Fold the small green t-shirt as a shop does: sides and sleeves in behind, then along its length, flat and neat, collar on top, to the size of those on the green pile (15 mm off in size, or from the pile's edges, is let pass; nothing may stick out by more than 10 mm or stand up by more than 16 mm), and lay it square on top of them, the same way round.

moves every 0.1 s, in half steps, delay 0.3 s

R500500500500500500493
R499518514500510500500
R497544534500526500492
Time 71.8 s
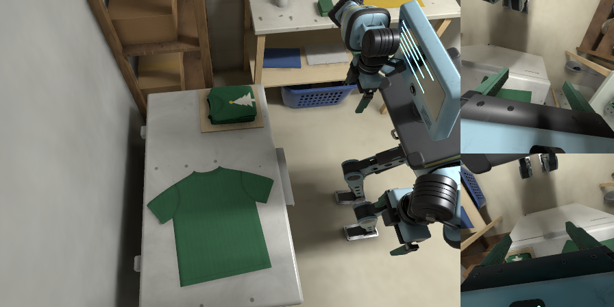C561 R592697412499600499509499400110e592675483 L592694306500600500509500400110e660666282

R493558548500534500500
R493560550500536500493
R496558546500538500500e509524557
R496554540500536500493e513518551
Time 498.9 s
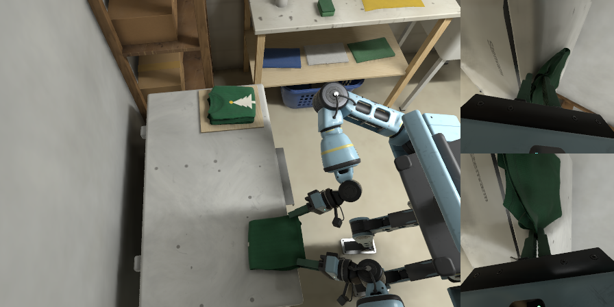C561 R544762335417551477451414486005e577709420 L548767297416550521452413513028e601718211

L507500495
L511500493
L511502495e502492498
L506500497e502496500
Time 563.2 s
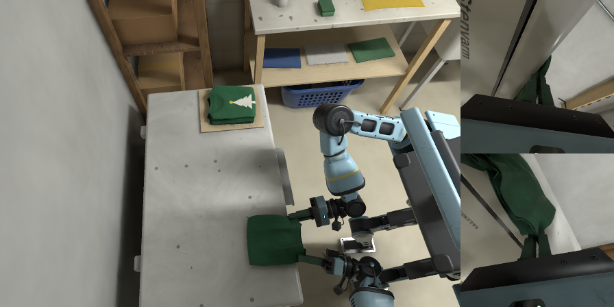C561 R544767334405526484470410531006e573700393 L548767301402503517492406467006e598742218

R498482502513498491500 L498484500487502487500
R498480502513496491500e512480523 L498484500485502487500
R498480502513494491500e511482529 L498482498487502485490
R498478502511494491500e513480529 L496480498487504485500
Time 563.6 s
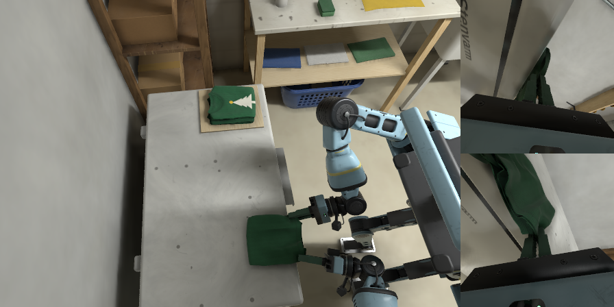C561 R544764334407533485465409522006e575694395 L548764301402514517482405475006e598737217

R498476500509496489500e511488535 L496478500487504485500
R496474500509496487500e508498541 L496478500490504483500
R492472501511494489500e508500541 L494476499490506481500
R492472499511494489500e506504537 L492476497490506483500
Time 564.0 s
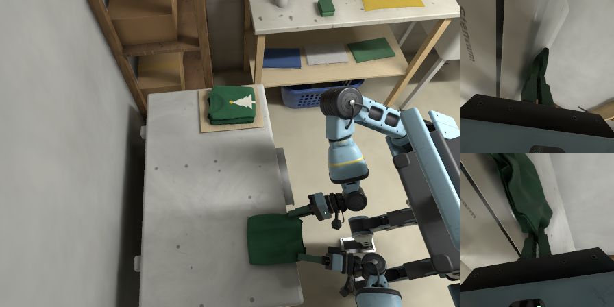C561 R544759334410542484456411511006e578689403 L547759300406528518470406486005e597726216

R492470499509496487500e507504535 L492476497490506483500
R492470499509496487500e507502531 L492474497490504481500
R492472501509494487500e507504527 L492474497490504481500
R492474499507494487500e504510524 L492474497490506483500
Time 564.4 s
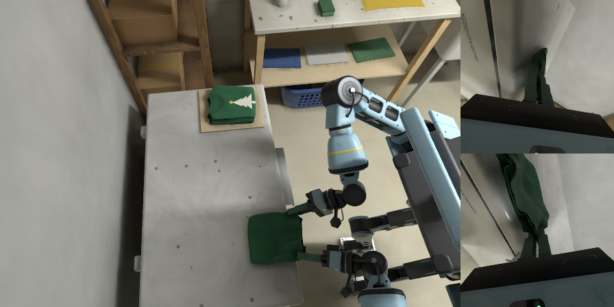C561 R542753334415550485449414504006e579690410 L546754300410540519458409494005e599719214

R492474499505496486500e500516520 L490474499492506483500
R490476499505498486500e498514516 L490474499496504482500
R488478501505498486500e501504508 L490474499498504482500
R490478499505496486500 L488474499498504482500
